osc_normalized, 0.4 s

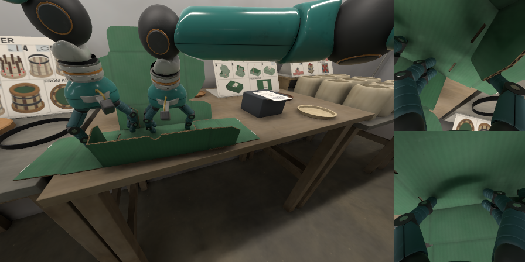R 549 -38 802, 38 0 -93, 11 99 5, 85, tips 0 -52 146, 12 51 147, -12 50 146. L 534 119 810, 21 6 -98, -49 87 -5, 86, tips 0 52 146, 12 -50 146, -12 -52 146. Base. Head -15 31. Camera 189 -24 994, 83 -22 -52, -26 -97 0

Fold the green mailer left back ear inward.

[0.000, 0.000, 0.000, 0.000, 0.000, 0.000, -0.12, 0.000, -0.006, 0.000, 0.000, 0.000, 0.000, 0.000, 0.000, 0.000, -0.097, 0.117, 0.231, -0.017, 0.015, -0.217, -0.37, 0.000, 0.000, 0.000, 0.000, 0.000, 0.000, 0.000, 0.011, 0.001, 0.000, 0.000, 0.000, 0.000, 0.000]
